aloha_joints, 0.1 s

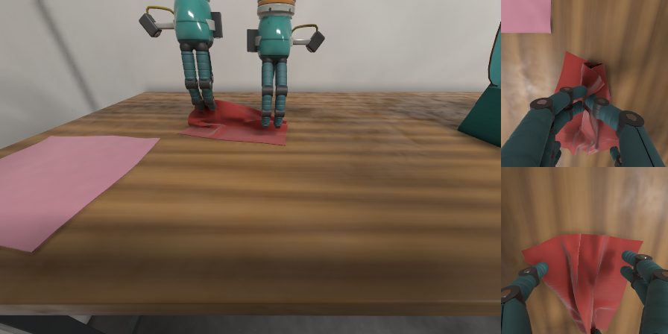R joints 100 38 -64 83 82 -94 -114, 543 -40 836, -2 1 -100, -100 0 2, 98, tips 0 -58 146, 12 57 147, -12 57 147. L joints 105 48 -72 91 -90 89 66, 535 87 856, -1 0 -100, 100 0 -1, 0, tips 0 8 146, 12 -5 147, -12 -5 147. Torso joints 398. Base. Head 0 35. Camera 186 0 941, 82 0 -57, 0 -100 0
[1.838, 0.843, -1.258, 1.587, -1.578, 1.561, 1.144, 0.00, 0.000, 0.008, 0.146, 0.012, -0.005, 0.147, -0.012, -0.005, 0.147, 1.752, 0.658, -1.124, 1.444, 1.431, -1.646, -1.998, 0.78, 0.000, -0.058, 0.146, 0.012, 0.057, 0.147, -0.012, 0.057, 0.147, 0.398, 0.000, 0.000, 0.000, -0.002, 0.611]

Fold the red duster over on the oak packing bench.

[1.847, 0.844, -1.253, 1.583, -1.570, 1.571, 1.141, 0.00, 0.000, -0.018, 0.131, 0.012, 0.016, 0.136, -0.012, 0.014, 0.137, 1.756, 0.659, -1.121, 1.439, 1.436, -1.652, -2.004, 0.68, 0.000, -0.055, 0.145, 0.012, 0.046, 0.147, -0.012, 0.047, 0.147, 0.398, 0.000, 0.000, 0.000, -0.003, 0.611]
